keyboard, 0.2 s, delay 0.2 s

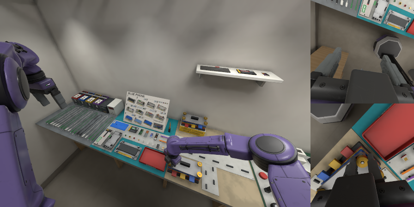R 97 694 294, 0 100 0, -61 0 79, 27. L -479 298 390, 0 100 0, 98 0 -21, 94. Base. Camera 766, 0 60 80, 100 0 0

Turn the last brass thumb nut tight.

R> e25 x9
